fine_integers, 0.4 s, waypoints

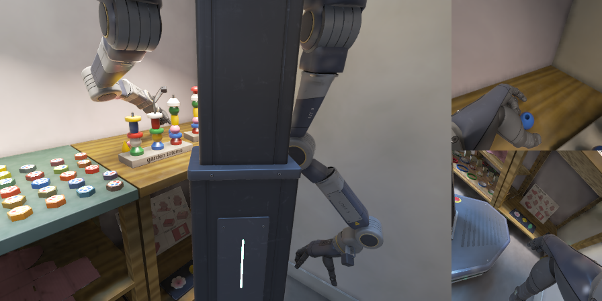R 104 -289 546, 0 0 -100, 65 76 0, 96, tips 15 -12 123, 21 106 124, 4 106 125, -13 107 122, -28 104 102. L 747 250 902, 28 -61 -74, -91 -42 0, 50, tips 15 -2 124, 15 -91 125, 6 -44 74, -10 -41 66, -22 -39 59. Base. Camera -475 50 1172, 94 -7 -32, -7 -100 1
10401,-28884,54624,10894,29457,5,9600,1495,-1204,12306,2111,10566,12423,395,10634,12532,-1254,10670,12162,-2814,10437,10222,74653,24961,90154,22091,-14088,8430,5018,1506,-231,12436,1535,-9118,12537,637,-4381,7419,-972,-4056,6566,-2151,-3928,5934,0,0,0

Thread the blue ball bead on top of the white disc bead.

10368,-28868,54633,10896,29459,24,9600,1492,-1200,12307,2112,10562,12425,393,10631,12533,-1256,10666,12164,-2815,10434,10224,74980,25137,89434,22127,-14079,8466,5026,1522,-199,12429,1539,-9135,12536,639,-4399,7367,-974,-4057,6580,-2128,-3928,5902,2,-5,0
